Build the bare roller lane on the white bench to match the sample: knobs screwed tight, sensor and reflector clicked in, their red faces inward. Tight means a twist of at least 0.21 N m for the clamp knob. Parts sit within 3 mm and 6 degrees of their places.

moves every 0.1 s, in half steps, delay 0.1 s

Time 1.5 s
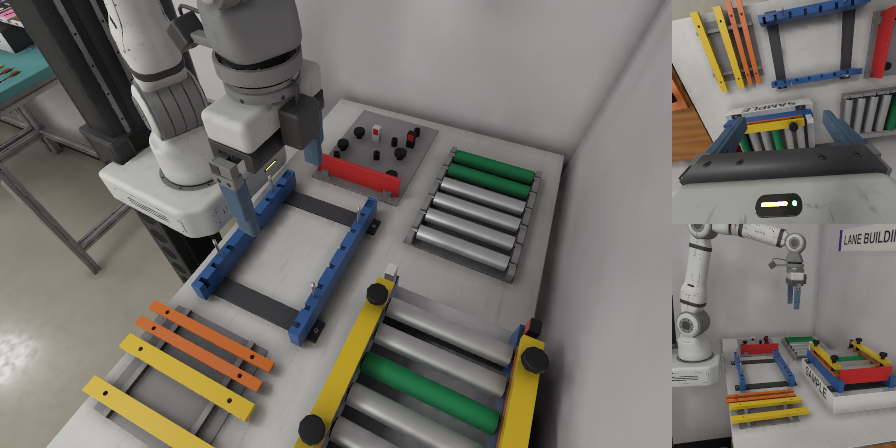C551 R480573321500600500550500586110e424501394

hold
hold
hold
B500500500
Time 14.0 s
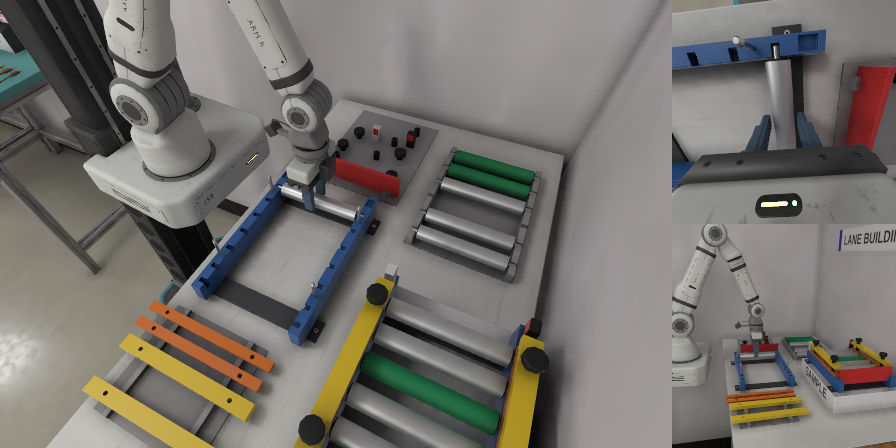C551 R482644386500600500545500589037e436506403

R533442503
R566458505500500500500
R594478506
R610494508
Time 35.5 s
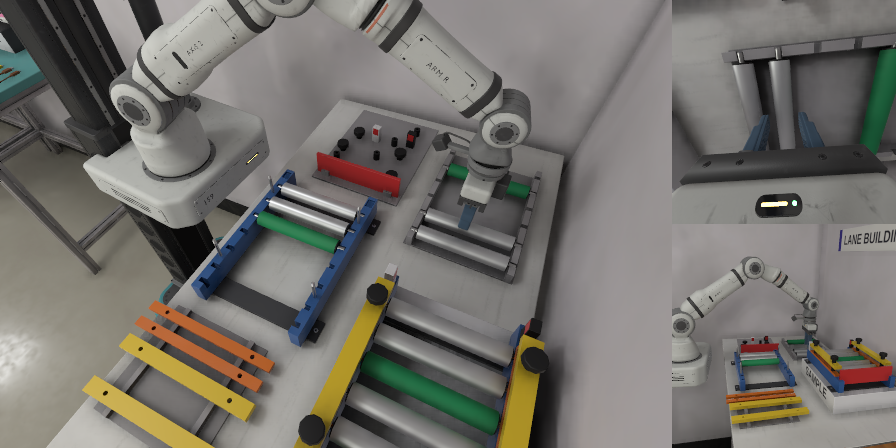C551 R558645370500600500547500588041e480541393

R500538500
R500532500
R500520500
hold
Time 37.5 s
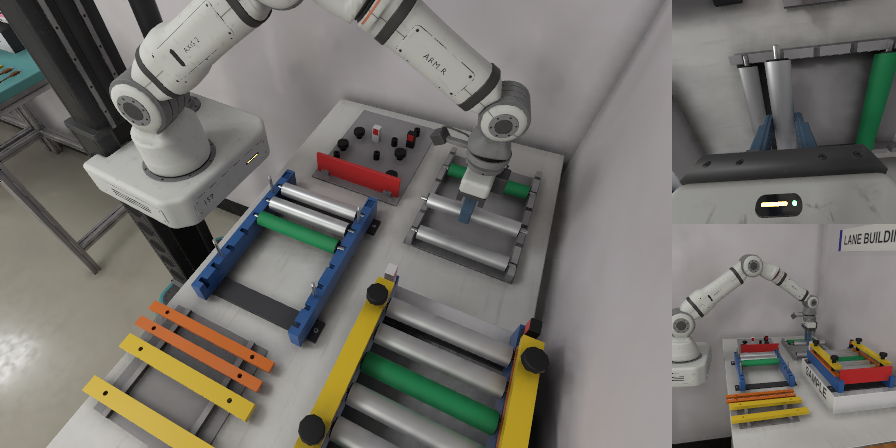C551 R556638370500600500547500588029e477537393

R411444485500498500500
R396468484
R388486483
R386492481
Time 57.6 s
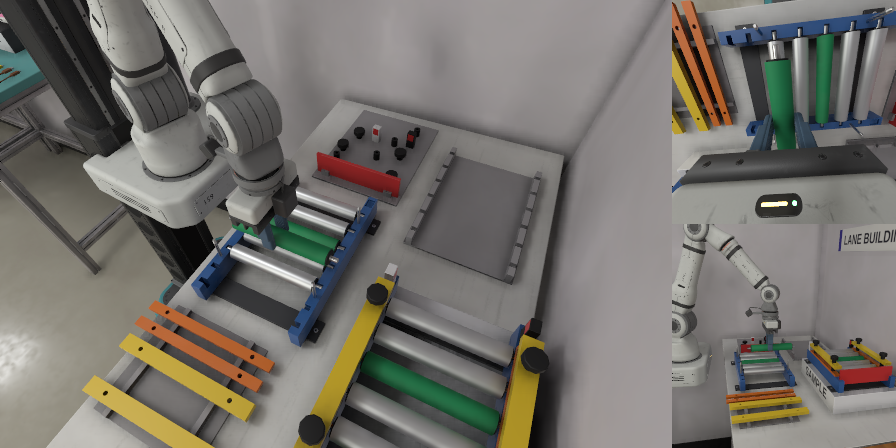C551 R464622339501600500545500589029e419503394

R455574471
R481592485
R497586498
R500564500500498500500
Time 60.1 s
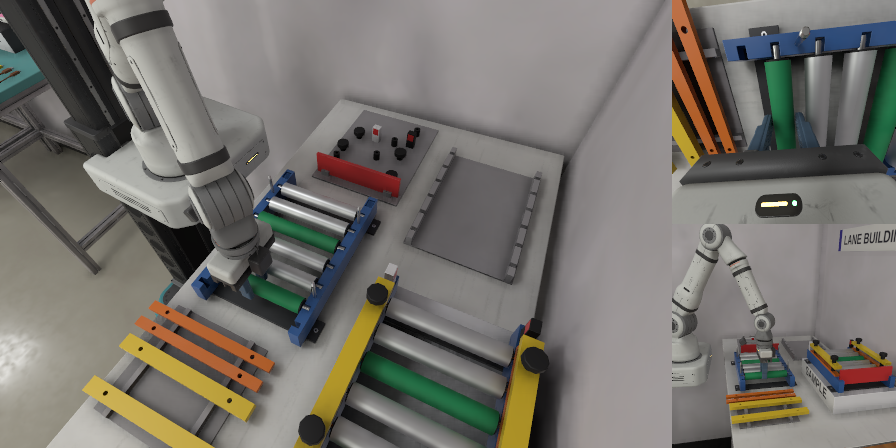C551 R456648334500600500545500589037e428511376

hold
R499484502
R500458500
R506440509500500500485
R517438530
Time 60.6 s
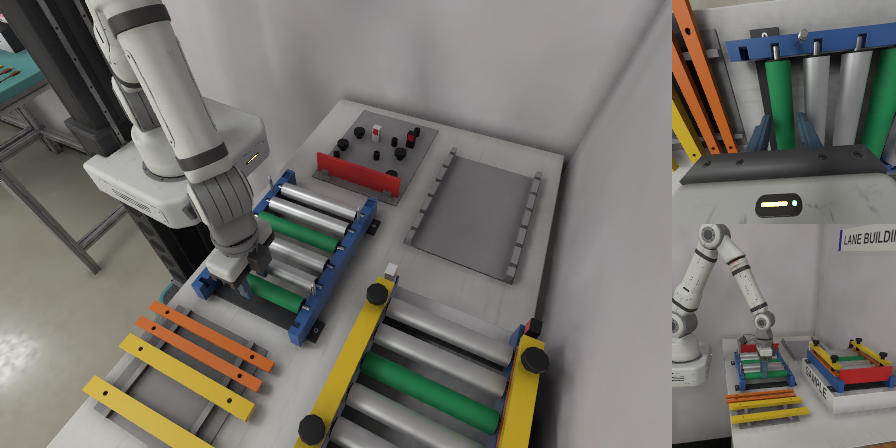C551 R456643334500600500545500589037e425508381

R533452555
R549470577
R555486590
R557494596
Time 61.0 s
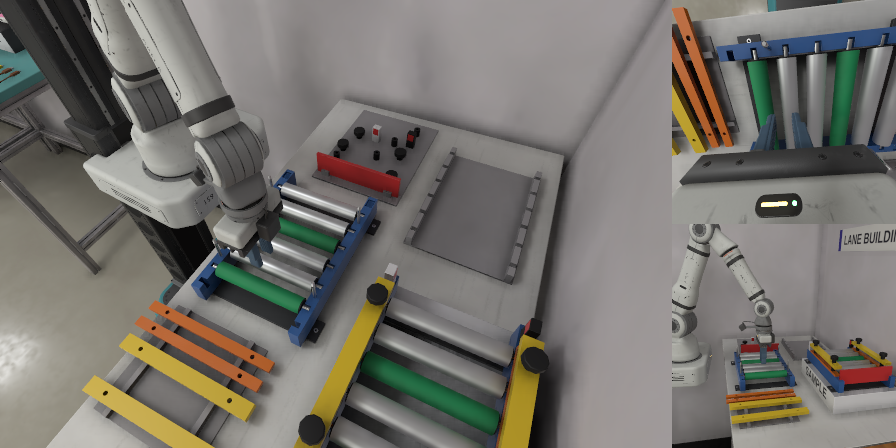C551 R462635344500600500545500589022e423505390

R557498596
R560500596
R560500596
R560500596501502498500
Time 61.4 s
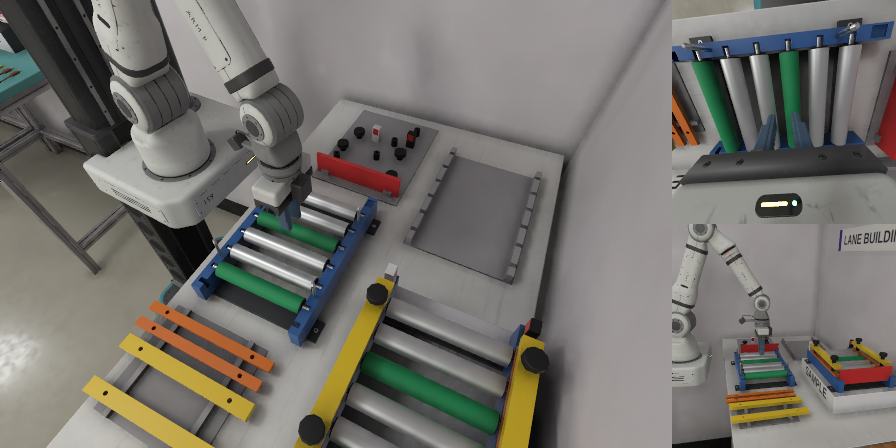C551 R473634363500600499545501589022e426504398

R557500596
R559500595
R560500596
R560500596
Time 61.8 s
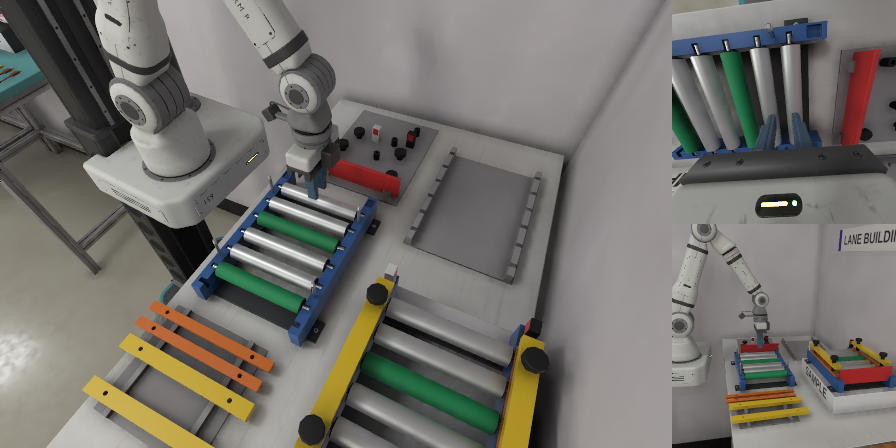C551 R485634382500600499545501589022e430504405

R559504595
R558508592
R551518579
R536526558
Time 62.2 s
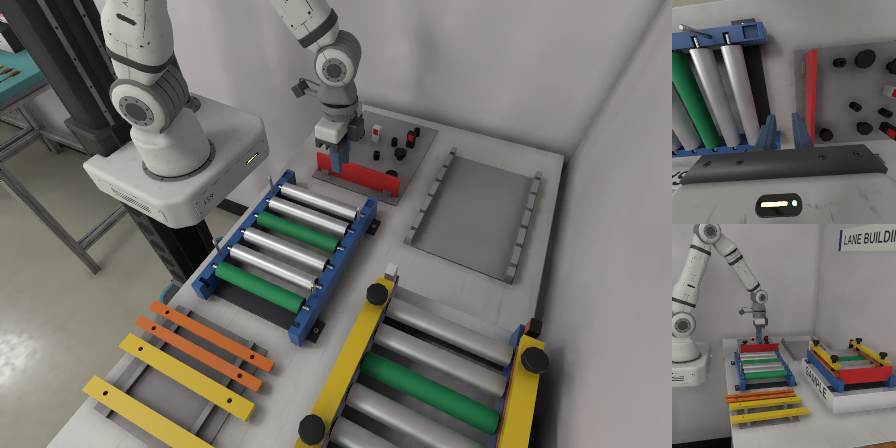C551 R498635403500600500545500589022e438506412

R520526530
R509514512
hold
R499500502500500500500
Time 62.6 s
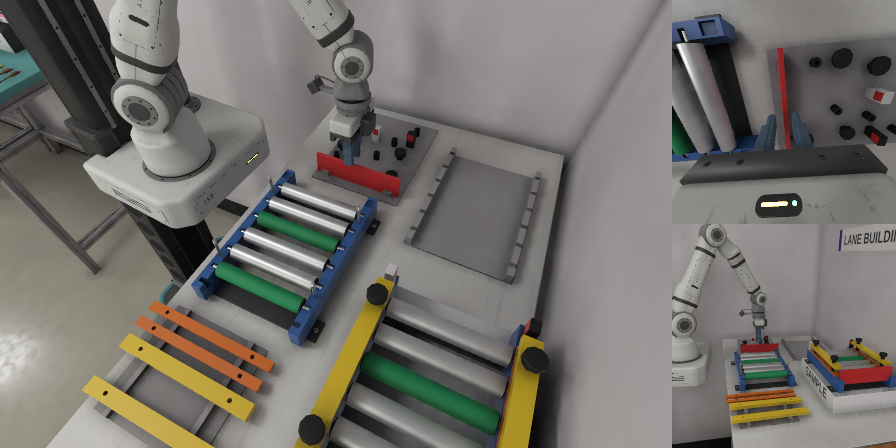C551 R502639409500600500545500589022e443508413

hold
hold
R500510500
R502520501
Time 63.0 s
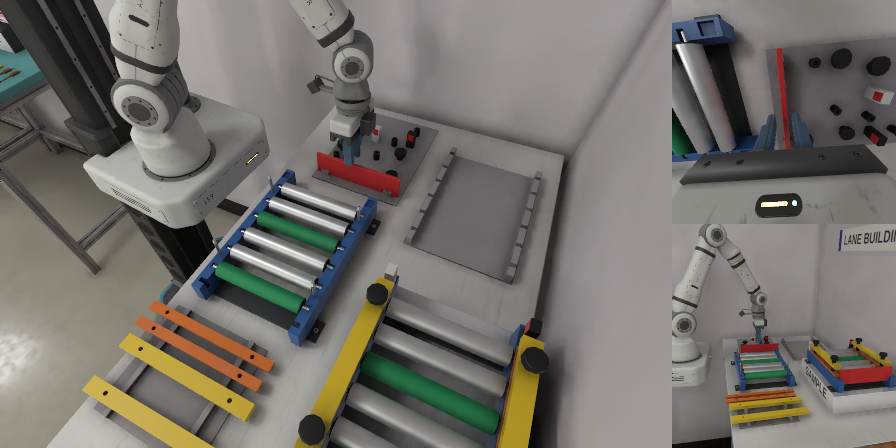C551 R502639409500600500546500589022e443508413

R502530501
R500530500
R498524499
R500516500
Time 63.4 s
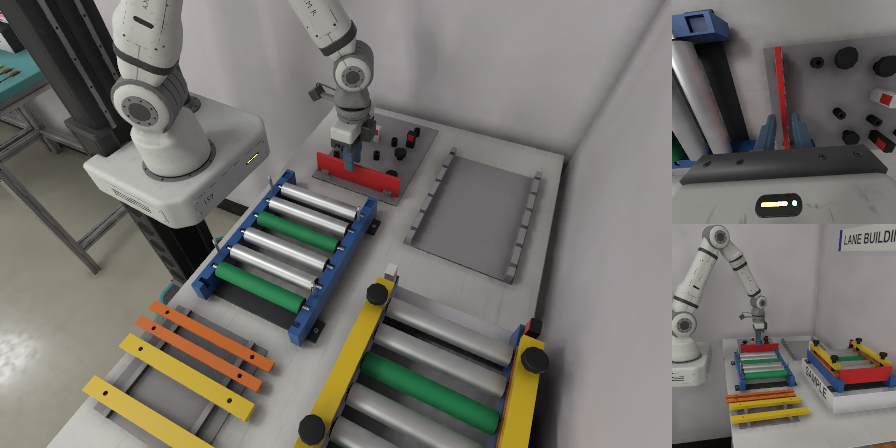C551 R502644409500600500545500589022e448510413

hold
R500502500
hold
R500500500500502500478
hold
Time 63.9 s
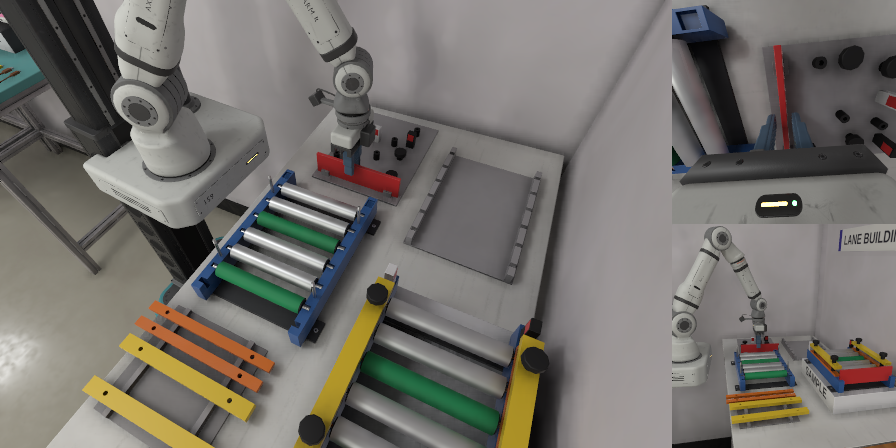C551 R502646409500600500546500589022e449511413

R500500500500500500500
hold
hold
hold
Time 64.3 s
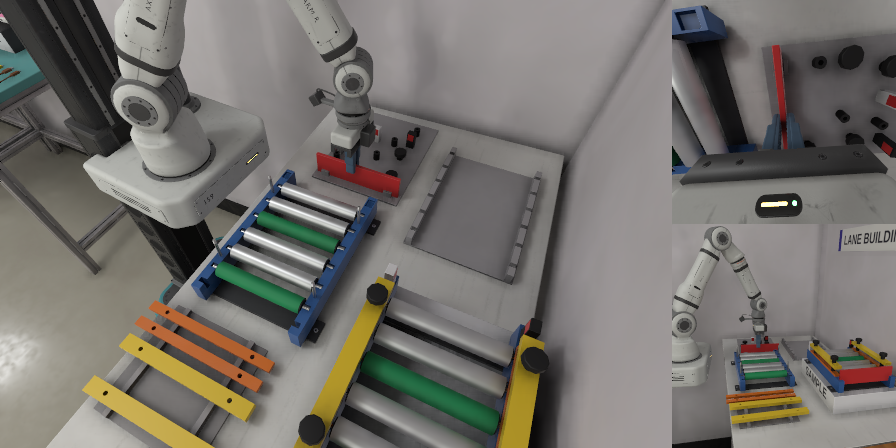C551 R502646409500600500546500589007e449511413

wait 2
R500474500
R500444500
R496412495
R489398484
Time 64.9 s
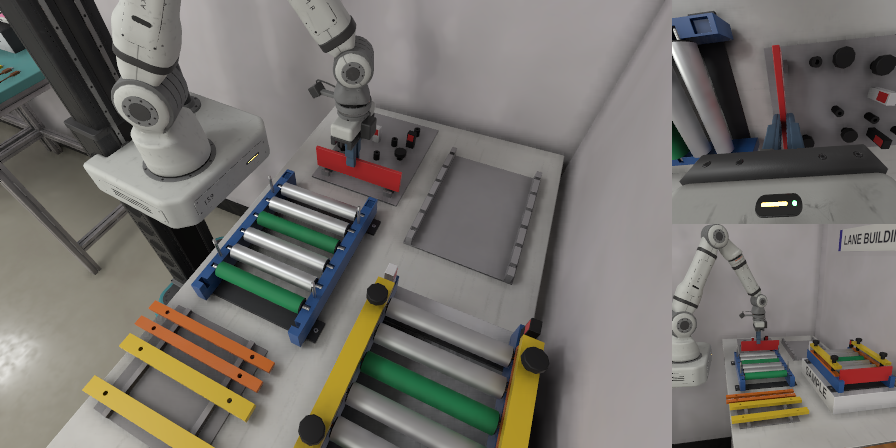C551 R502637409500600500546500589007e441507413

R479400464
R467412445
R454440425
R446466412
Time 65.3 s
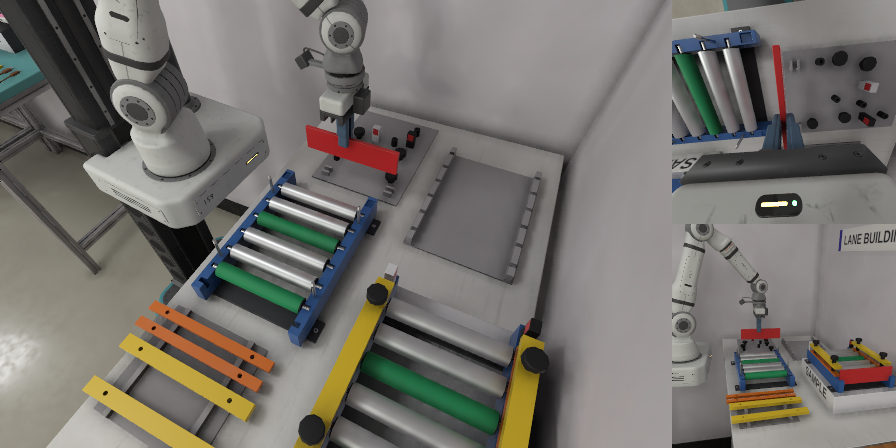C551 R496619399501600500546499589007e424502412

R441488402
R439496401
R438498400499498502500
R438500400
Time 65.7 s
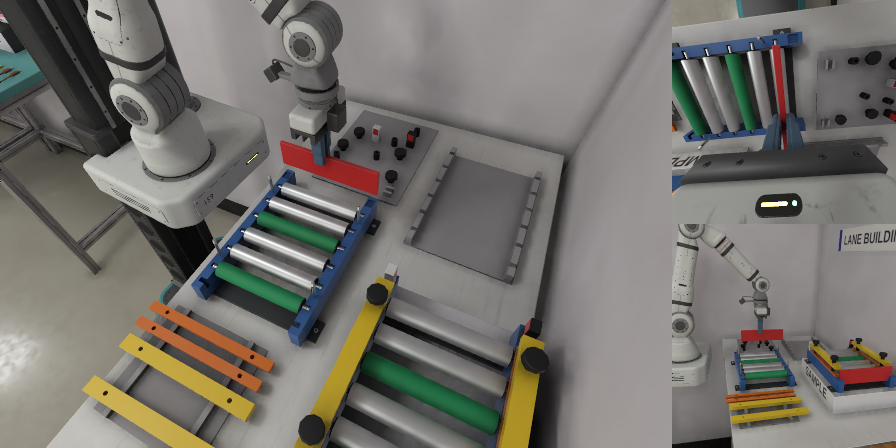C551 R485617382501600501546499589007e418501410

R441500400
R441500400
R441500400
R438500400
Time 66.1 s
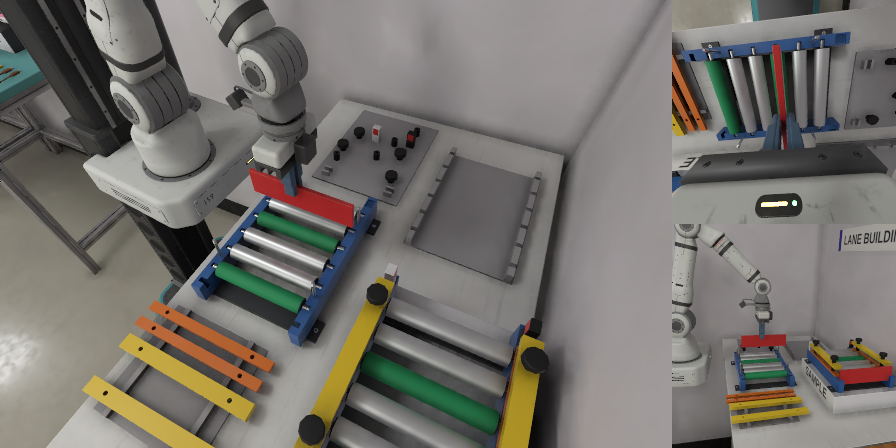C551 R473617362500600501545499589007e415501406

R438500400
R438502400
R441512400
R443524404
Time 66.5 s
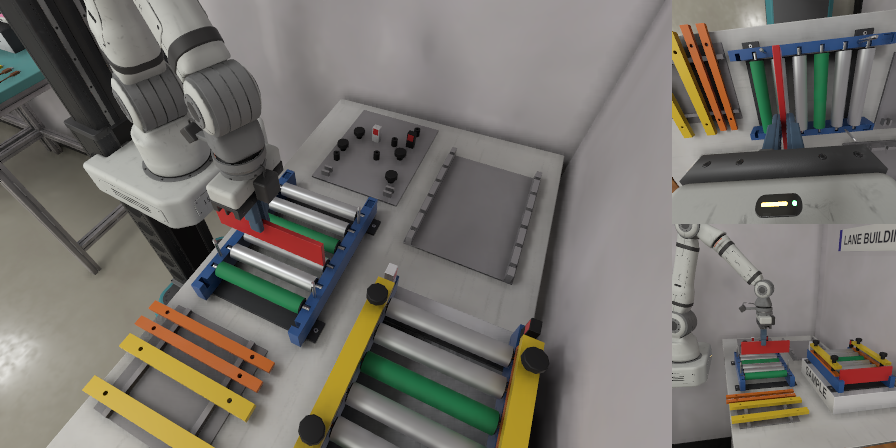C551 R460617340500600500545500589007e415502398

R452550418500498500500
R462572438
R478576463
R490562483
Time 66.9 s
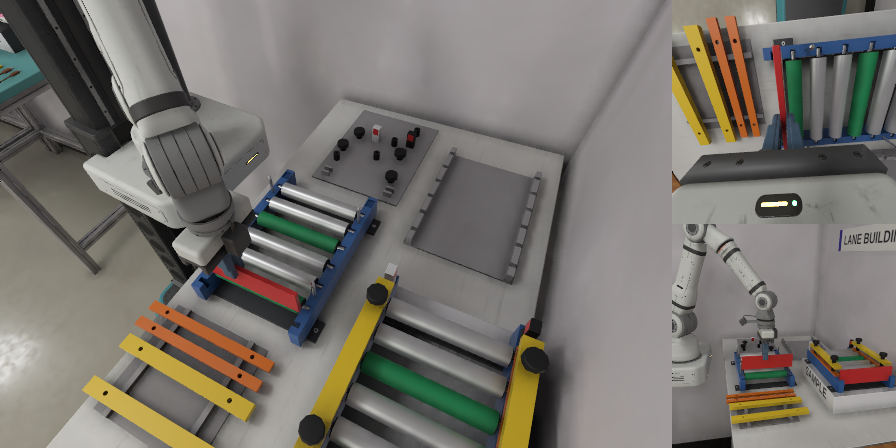C551 R452629327500600501544499590007e419506385

R498536496
hold
hold
hold
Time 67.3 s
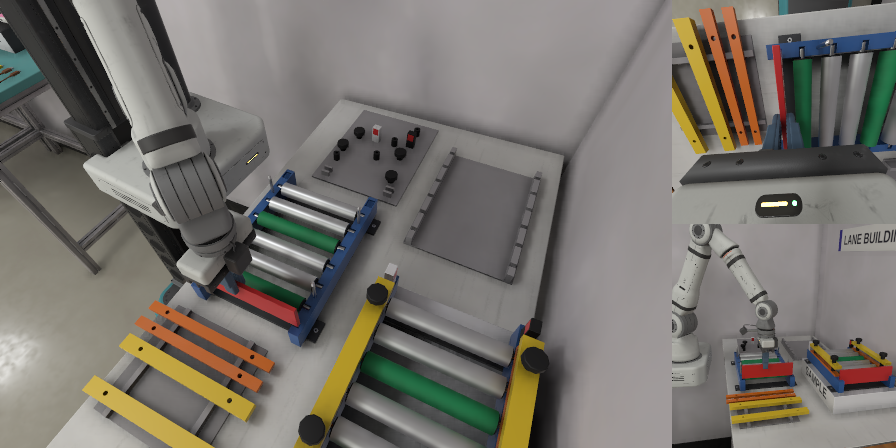C551 R451634327500600500544500590007e421507382

R499502502
R499506502
R499510502
R500514500
R500518500
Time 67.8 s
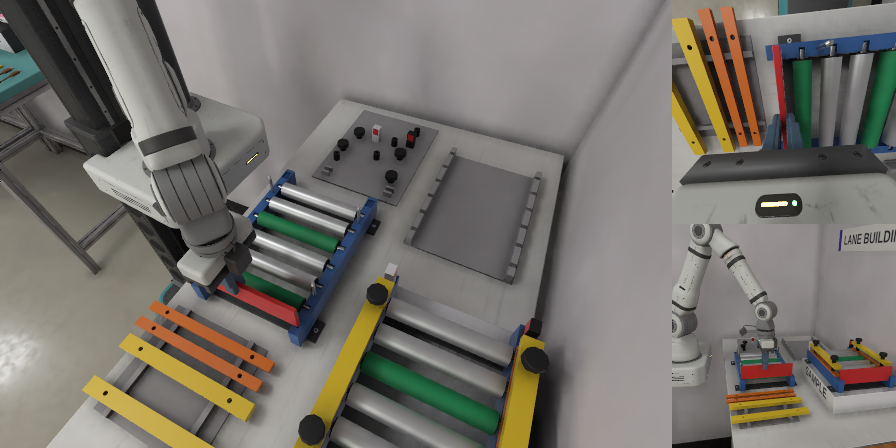C551 R451635327500600500544500590007e421508381

R500524500
R499522502
R500516500
hold
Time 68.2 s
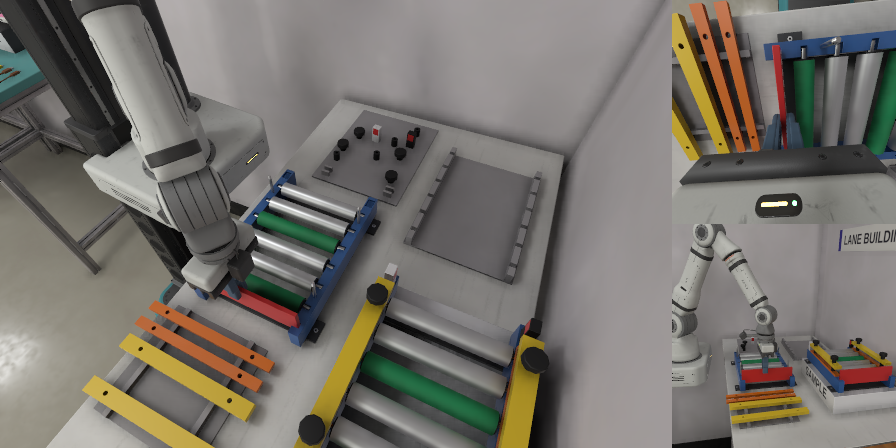C551 R451640327500600500544500590007e423509378

hold
R500502500500500500513
hold
hold
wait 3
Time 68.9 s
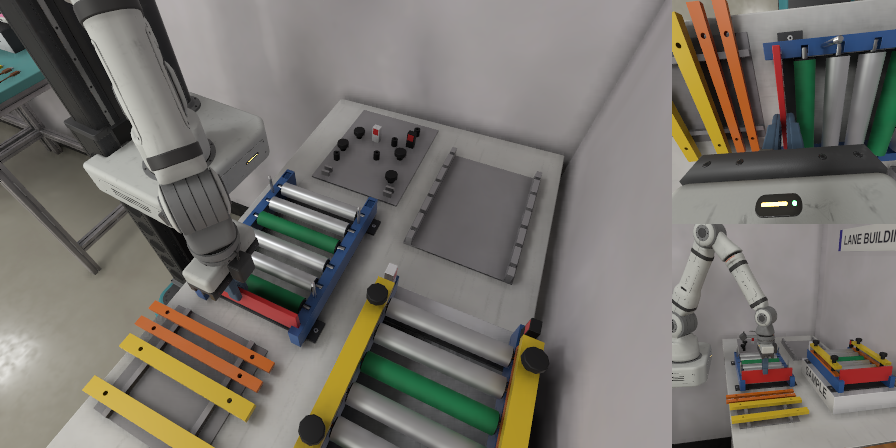C551 R451640327500600500544500590007e423509378

hold
hold
R500496500
R500476500
R500456500
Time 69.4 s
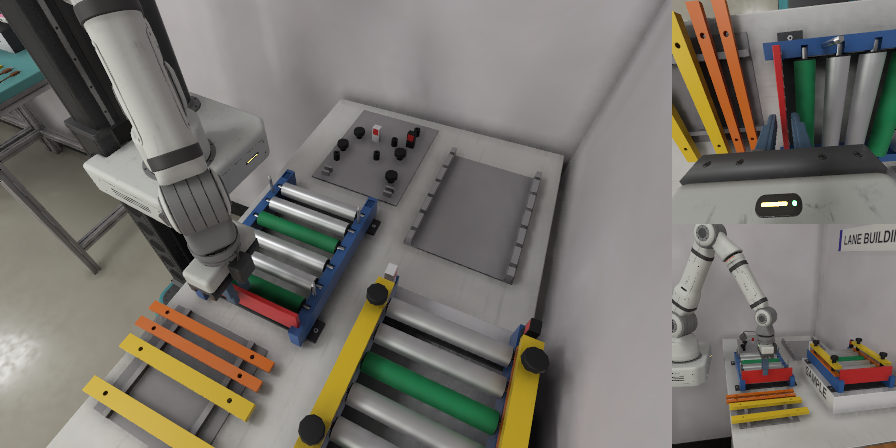C551 R451640327500600500544500590020e423509378

R499446502
R499452502
R498464499
R500474497
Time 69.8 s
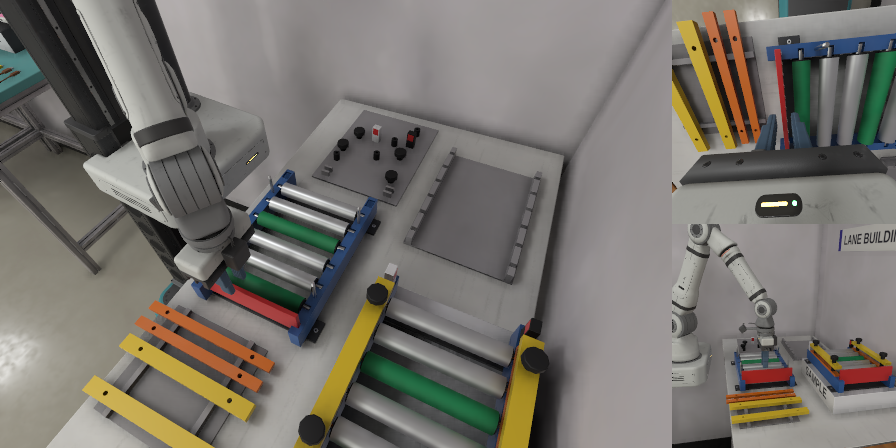C551 R451631327500600500544500590020e419506384

R500486500
hold
hold
R500500500
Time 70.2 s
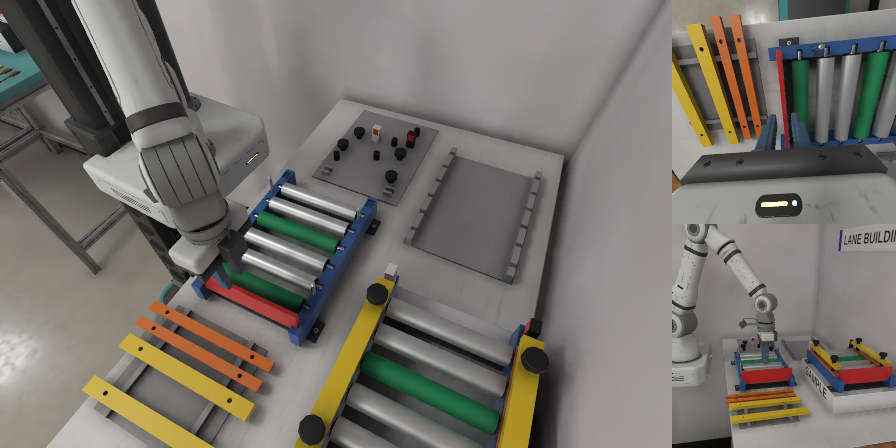C551 R451627327500600500544500590020e418505386

hold
B496500500
B485500500
B473500500
B464500501
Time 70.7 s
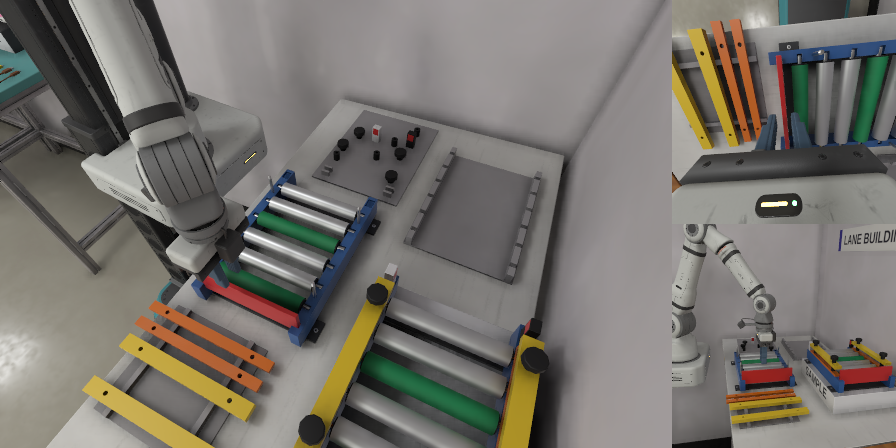C551 R447628329500600500544500590020e414505389

B463500501
B469500501
B482500501
hold
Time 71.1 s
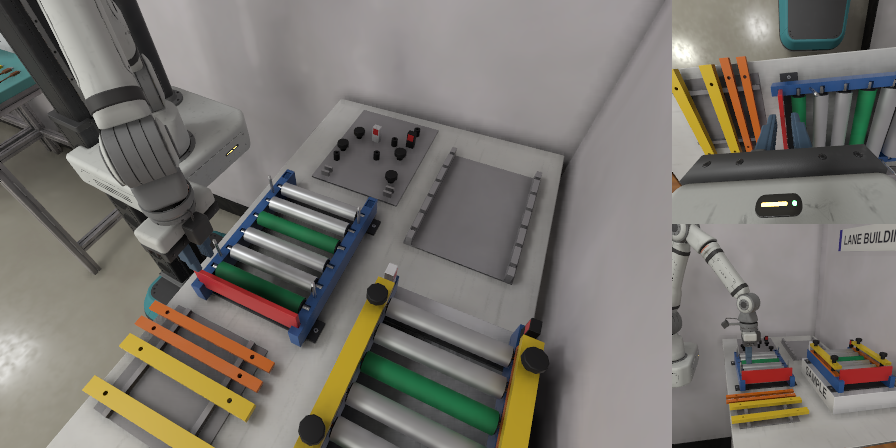C551 R436627335500600500544500590020e405505394

hold
hold
hold
hold
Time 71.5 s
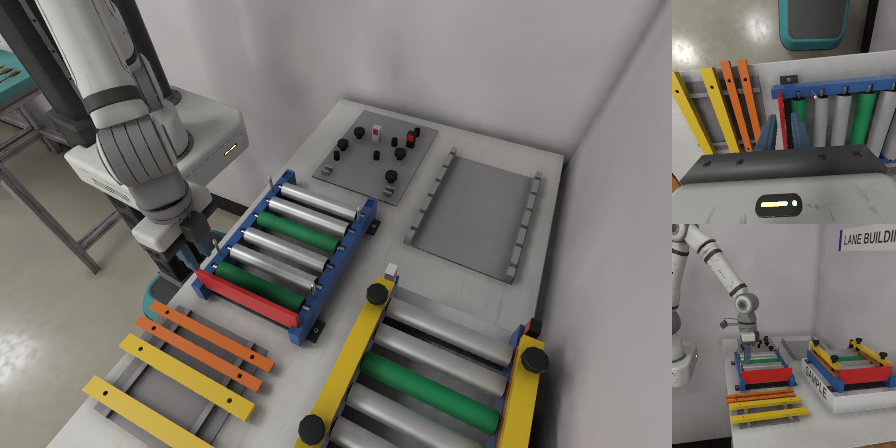C551 R436627336500600500544500590020e403505395

hold
R501508476 B500500500
R500516450
R502530421
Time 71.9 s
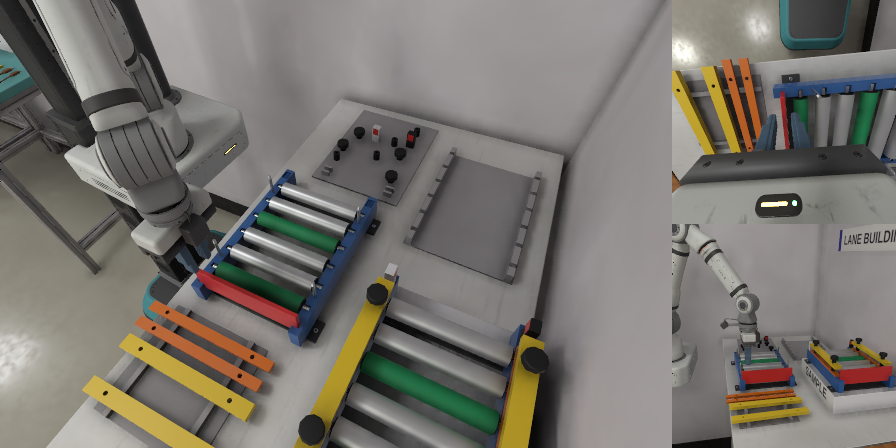C551 R436629331500600500544500590020e404507391

R505542411
R503562420
R502576438
R501574466
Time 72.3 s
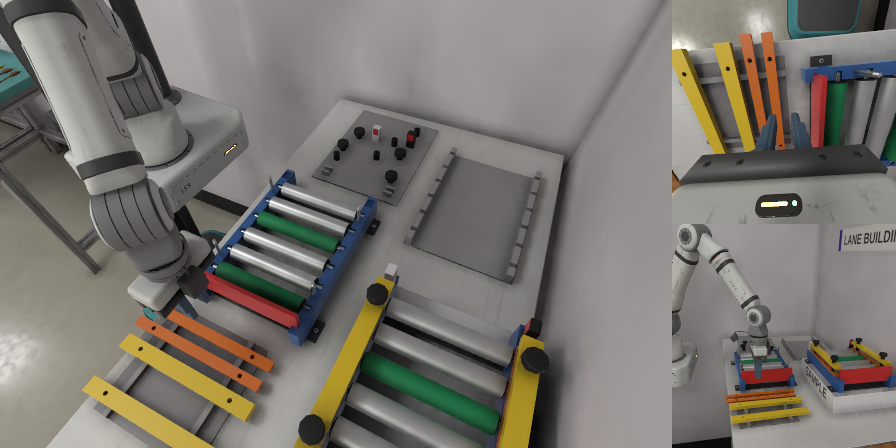C551 R437638317500600501544499590020e408513379

R501558486
R500532497
hold
R500500500
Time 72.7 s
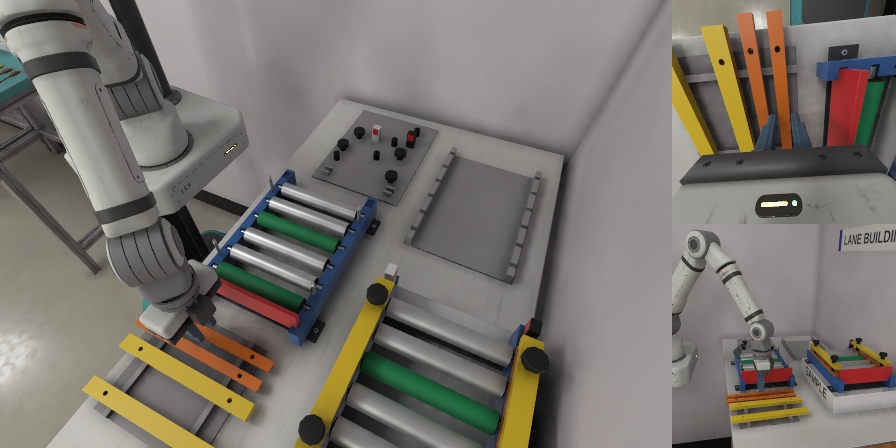C551 R437648314500600500544500590020e412520369

hold
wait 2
R500510500500500500503
R500520500
R500518500
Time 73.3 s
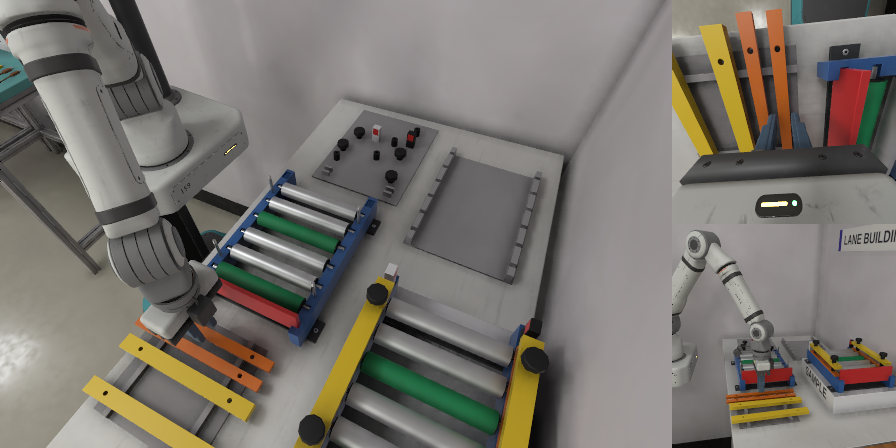C551 R437650314500600500544500590023e412520368

R500508500
R499506502
R499512502500500500477
R500512500
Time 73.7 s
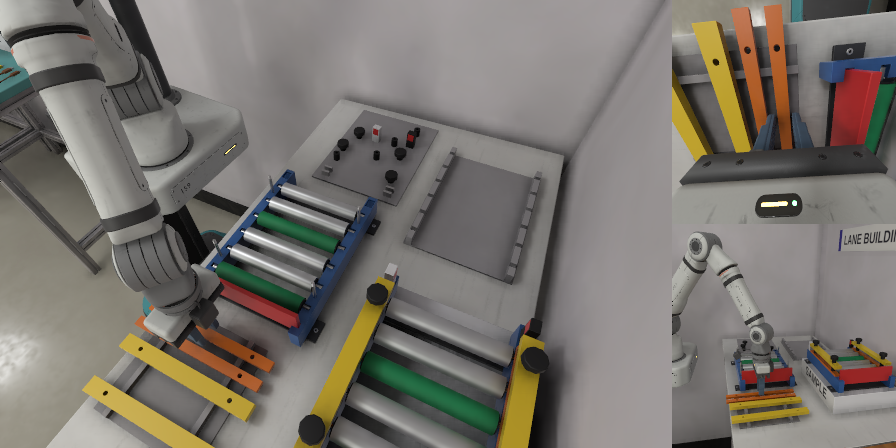C551 R437652314500600500544500590022e413521367

hold
hold
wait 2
R500482500
R500462500500502500500
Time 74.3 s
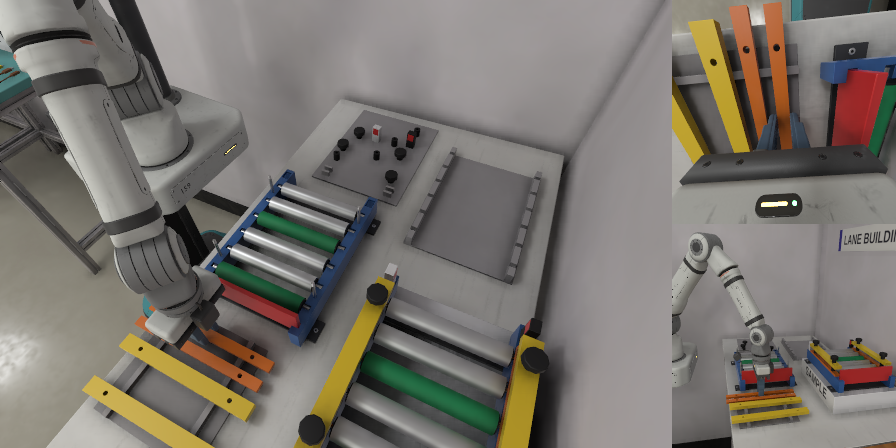C551 R437652314500600500544500590017e412521367

R500440503498514499500
R501430508499528502500
R504428515500538500500
R505432524500540500500
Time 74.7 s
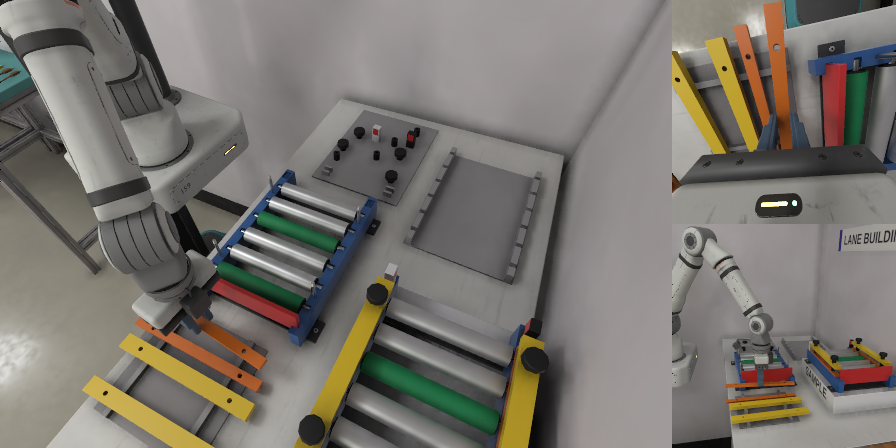C551 R437639315500600500558500581017e409515376

R506442535500540500500
R507452543500540500500
R510464550500540500500
R510472553502538501500
